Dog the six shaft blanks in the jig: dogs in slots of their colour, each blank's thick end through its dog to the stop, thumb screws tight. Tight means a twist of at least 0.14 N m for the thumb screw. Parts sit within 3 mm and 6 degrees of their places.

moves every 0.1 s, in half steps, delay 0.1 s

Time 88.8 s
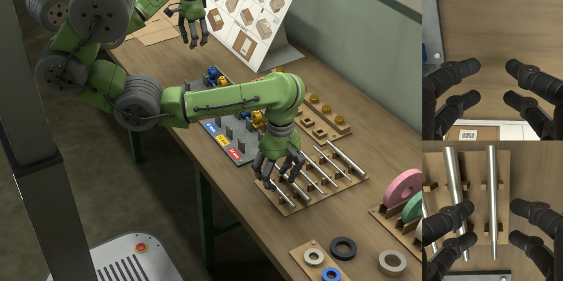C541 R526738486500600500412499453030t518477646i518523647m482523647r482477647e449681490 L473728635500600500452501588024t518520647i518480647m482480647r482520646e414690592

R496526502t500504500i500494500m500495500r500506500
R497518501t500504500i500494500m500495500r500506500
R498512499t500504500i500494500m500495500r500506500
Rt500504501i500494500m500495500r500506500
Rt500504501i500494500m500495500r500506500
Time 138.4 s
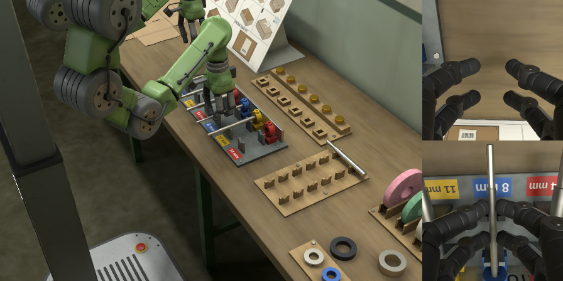C541 R492739555500600500453500588004t518490647i518510647m482510647r482491647e445693497 L473728635500600499452501588024t518520647i518480647m482480647r482520646e414691593

hold
Rt500504498i500495498m500495498r500505498
Rt500499500i500499500m500499500r500501500
Ri500501500m500501500r500499500
Rt500498500i500501500m500502500r500498500
Rt500498500i500502500m500502500r500498500
Rt500497500i500503500m500503500r500497500
Rt500492500i500508500m500508500r500492500
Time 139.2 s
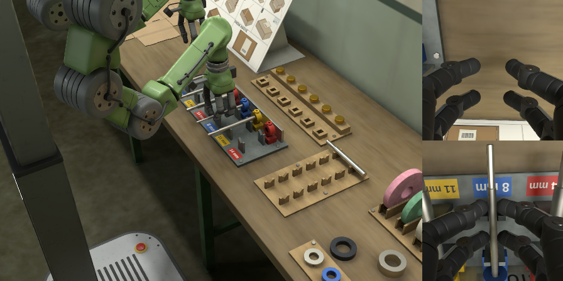C541 R492739555500600500453500588009t518488647i518512647m482513647r482488647e445693497 L473728635500600500452501588024t518520647i518480647m482480647r482520646e414691593

Rt500488500i500512500m500512500r500487500
hold
hold
hold
hold
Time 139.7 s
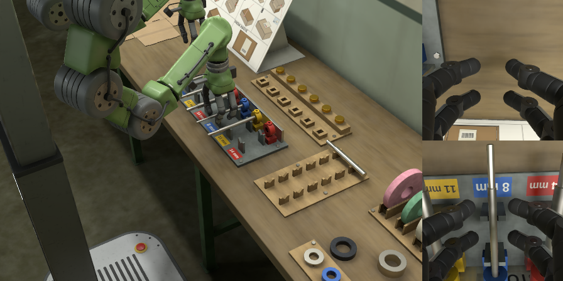C541 R492739555500600500453500588033t518475647i518524647m482525647r482475647e445693497 L473728635500600500452501588024t518520647i518480647m482480647r482520646e414691593

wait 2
R498494499
R498486499
R498470499
R498452499
R510452492500492500500
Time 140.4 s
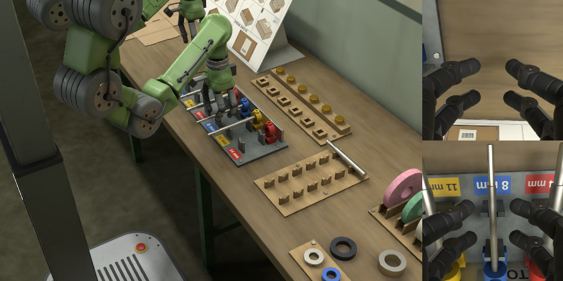C541 R492735555500600500453500588033t518475647i518525647m482525647r482475647e446690497 L473728635500600500452501588024t518520647i518480647m482480647r482520646e414691593

R530468481500482500500
R555484468500470500500
R577494456500456500500
R589498447500448500500
R590500446500446500500
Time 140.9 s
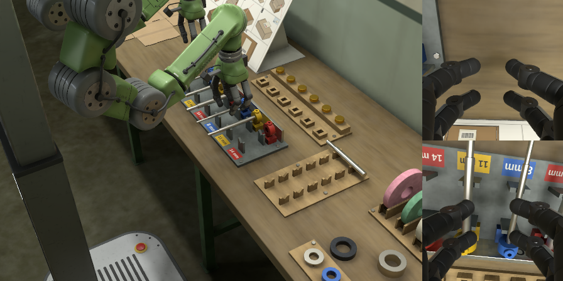C541 R506729548499600500432499573034t518475647i518525647m482525647r482475647e451686499 L473728635500600499452501588024t518520647i518480647m482480647r482520646e414691593

R592500447498448499500
R592498447499448497500
R592498447499446497500
R590498446499446497500
R592498447499446497500
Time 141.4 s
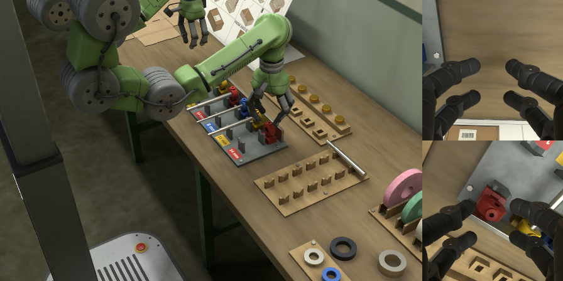C541 R530729534499600500406499533034t518475647i518525647m482525647r482475647e464681501 L473728635500600500452501588024t518520647i518480647m482480647r482520646e414691593

R592500447499446497500
R592500447500446500500
R592498447500448500500
R594498448499448497500
R591500448500446496500
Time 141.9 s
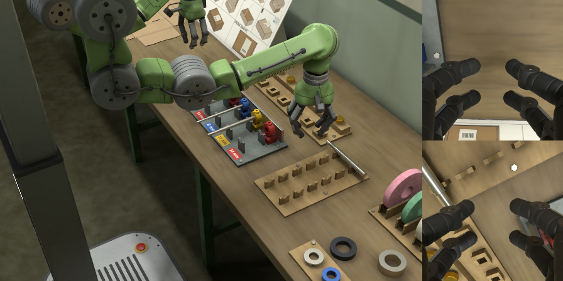C541 R555729520498600500401498485034t518475647i518525647m482525647r482475647e483673501 L474728635500600500452501588024t518520647i518480647m482480647r482520646e414691593

R583512453499450497500
R566532461501460498500
R541538476501474498500
R517526492
R503512499
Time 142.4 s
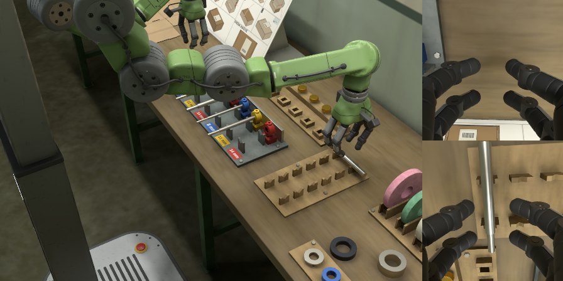C541 R572735510498600500412498452034t518475647i518525647m482525647r482475647e497669499 L474728635500600500452500588024t518520647i518480647m482480647r482520646e414691593

hold
hold
hold
hold
hold
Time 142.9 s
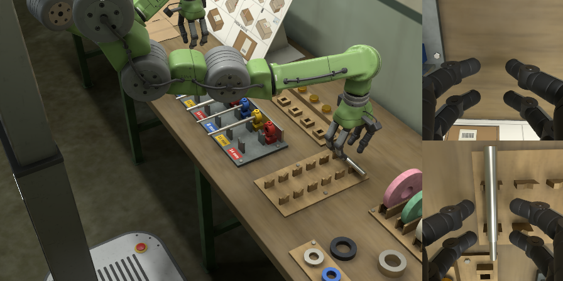C541 R572736510499600500412499452034t518475647i518525647m482525647r482475647e496669499 L473728635500600500452501588024t518520647i518480647m482480647r482520646e414691593

R496510502t500503500i500496500m500496500r500504500
R494522506t500506500i500494500m500494500r500506500
R494528506i500494500
R495524504t500506500i500494500m500494500r500506500
R497520501t500506500i500494500m500494500r500506500
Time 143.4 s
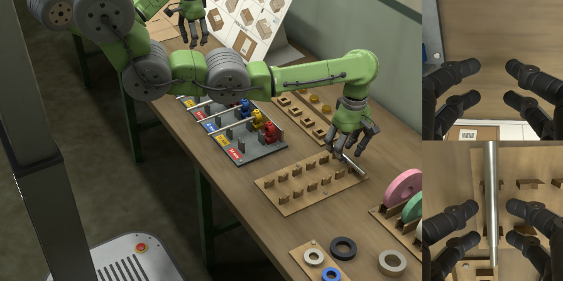C541 R572741511499600500412499452023t518481647i518519647m482520647r482480647e496671499 L473728635500600500452501588024t518520647i518480647m482480647r482520646e414691593

R498512499t500506500i500494500m500494500r500506500
Rt500506500i500493500m500494500r500506500
Rt500506500i500493500m500494500r500506500
Rt500500499i500499499m500499499r500506499
Rt500506497i500490495m500491496r500508496
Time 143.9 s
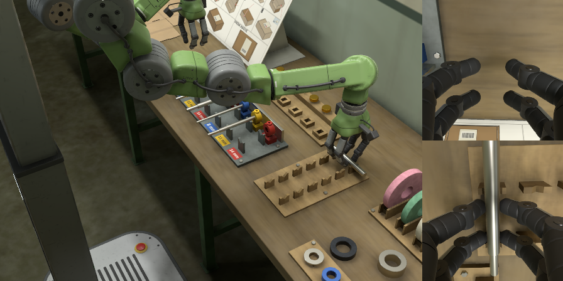C541 R572743511499600500412499452011t518487648i518514648m482514648r482487648e496672499 L473728635500600500452501588024t518520647i518480647m482480647r482520646e414691593

Rt500511495i500483492m500484493r500515493
Rt500516493i500477489m500478490r500521489
Ri500478490r500520490
Rm500480491
R497496501t500514494
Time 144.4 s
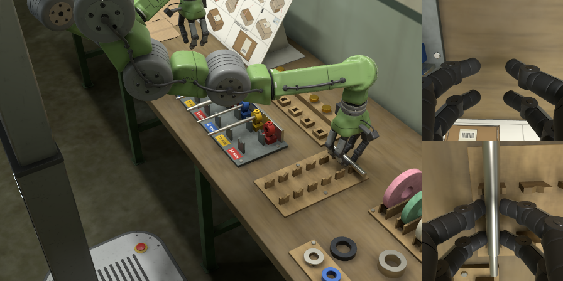C541 R572743511499600500412499452009t518488647i518513647m482513647r482488646e496672499 L474728635500600500452500588024t518520647i518480647m482480647r482520646e414691593

R497494501
hold
hold
hold
R496490500
R492478502500498500500
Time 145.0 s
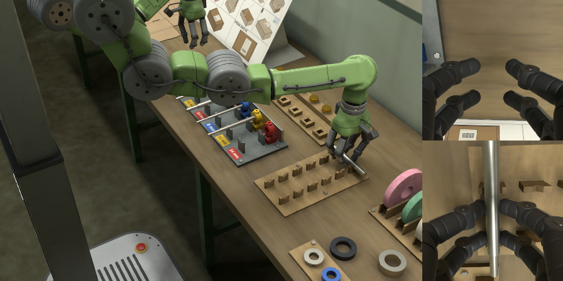C541 R572743512499600500412499452009t518488647i518513647m482513647r482488646e496672499 L474728635500600500452500588024t518520647i518480647m482480647r482520646e414691593

R475460513500484500500
R454442525498468499500
R427434537500450500500
R407436543500436500500
R396460542500430500500
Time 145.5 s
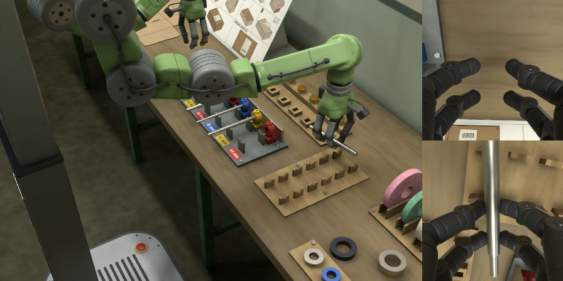C541 R558729519501600500433500426009t518488647i518513647m482513647r482488646e482672500 L474728635500600500452500588024t518520647i518480647m482480647r482520646e414691593

R395484536499430502500
R396498532501430503500
R397500525501428503500
R392500518501428503500
R391498512499428502500e417514479
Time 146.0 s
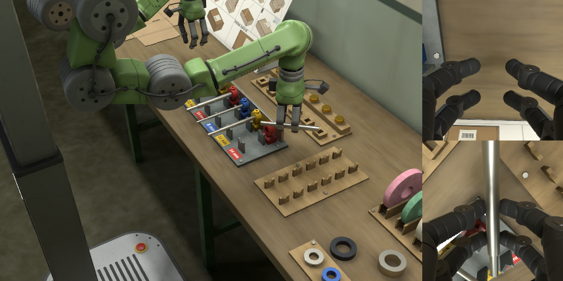C541 R531727526501600500490500400009t518488647i518513647m482513647r482488646e459673498 L474728635500600499452501588024t518520647i518480647m482480647r482520646e414691593

R388498506499428502500e418528473 Le502500501
R391500501499430502500e420522469
R406500496501442503500
R429506493501456503500
R460524496501476503500
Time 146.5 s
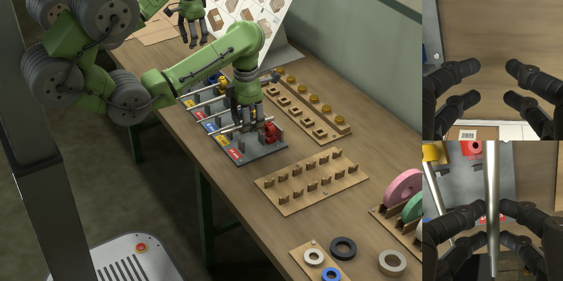C541 R507728526501600500544500410009t518488647i518513647m482513647r482488646e439677490 L473728635500600500452501588024t518520647i518480647m482480647r482520646e414691593

R485540498499490502500
R498536499499498502500
R498520499
R498506499
hold
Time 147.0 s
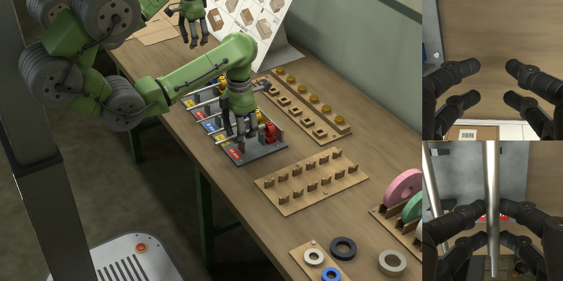C541 R505735526499600500548500412009t518488647i518513647m482513647r482488646e438679489 L474728635500600500452501588024t518520647i518480647m482480647r482520646e414691593

hold
hold
hold
hold
hold
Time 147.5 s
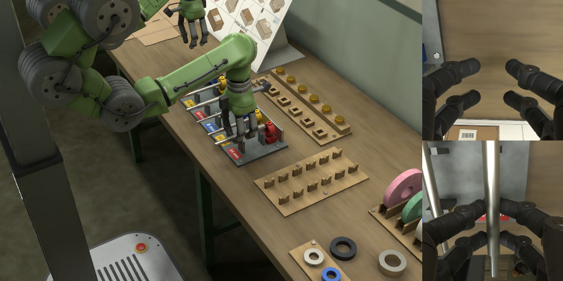C541 R505735526500600500548500412009t518488647i518513647m482513647r482488646e438679489 L473728635500600500452501588024t518520647i518480647m482480647r482520646e414691593

R498500499
R498500499
hold
hold
R503506499
R506514501
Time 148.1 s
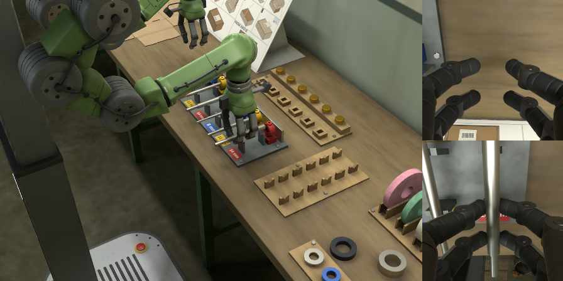C541 R505735526500600500548500412009t518488647i518513647m482513647r482488646e438680489 L473728635500600500452501588024t518520647i518480647m482480647r482520646e414691593

R506516501
R503514499
R500508500
R502504501
R503500502
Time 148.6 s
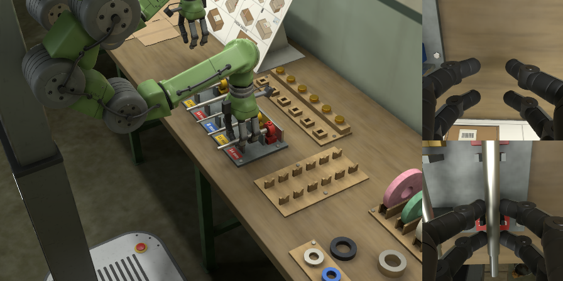C541 R507739527500600500548500412009t518488647i518513647m482513647r482488646e439681490 L473728635500600500452501588024t518520647i518480647m482480647r482520646e414691593

R505498503
R503498502
hold
hold
hold
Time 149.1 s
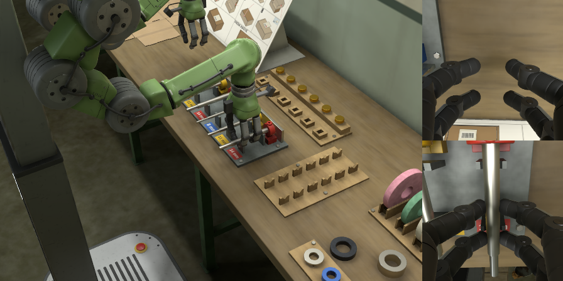C541 R508739527500600500548500412009t518488647i518513647m482513647r482488646e440681490 L473728635500600500452501588024t518520647i518480647m482480647r482520646e414691593

R498500499t500507497i500489496m500490496r500510496 Lt500494500i500506500m500505500r500495500
Rt500500499i500499500m500499500r500501500
Rt500499500i500501500m500501500r500499500 Lt500494500i500506500m500505500r500495500
Rt500499500i500501500m500501500r500499500 Lt500494500i500506500m500505500r500495500
Rt500498500i500502500m500502500r500498500 Lt500494500i500506500m500505500r500495500
Rt500497500i500502500m500502500r500498500 Lt500494500i500506500m500505500r500495500
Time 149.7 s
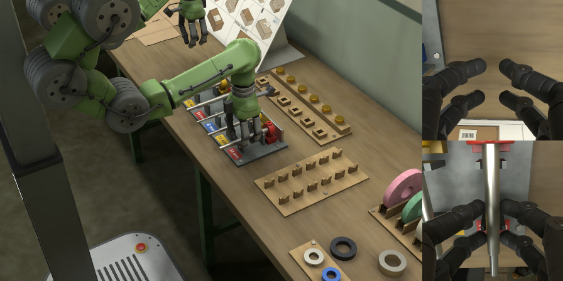C541 R508739527500600500548500412013t518486647i518515647m482515647r482486647e440681490 L473728635500600500452501588008t518511647i518488647m482486647r482514647e414691593

Rt500496500i500504500m500504500r500496500 Lt500494500i500506500m500505500r500495500
Li500506500m500505500r500495500
Rm500502500 Lm500505500r500495500
Lt500497499i500504498m500502499r500498499
Ri500500499 Lt500494498i500508497m500505498r500495498
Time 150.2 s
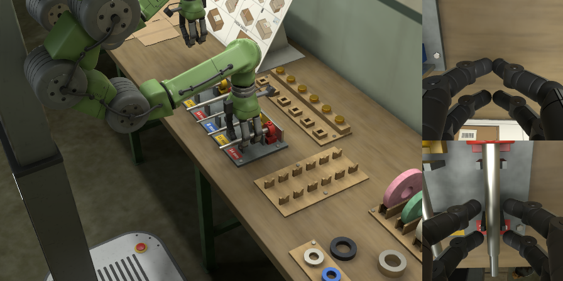C541 R508739527500600500548500412021t518482647i518518647m482518647r482482647e440681490 L473728635500600500452501588000t518505648i518493648m482493646r482507646e414691593

Lt500495498r500496498
Lt500495497i500508496m500505498r500495498
Lt500496498i500508497r500496499
Lr500496498
Lt500495498i500507497
hold
hold
Lt500496498
Li500506497
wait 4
Lt500497497i500506497
Li500505497m500504498
R498494499 Lt500497498
R498486499e502508501 L498500499e497492498
R498474499e503504502 L498502499
R498462499e503494502 L498504499
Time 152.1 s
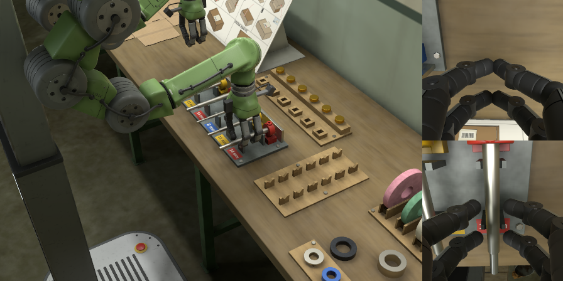C541 R508737527500600500548500412021t518482647i518518646m482518647r482482647e440682490 L473728635500600499452501588000t518506646i518494646m482494646r482506646e414690592

R495466497500514500500 L497506486
R488482493500540500500 L493504462e484500481
R480496487500572500500 L488504436t500497498i500504498e472498466
R473500483500600500500 L484504412
R467500482500616500500 L482504397
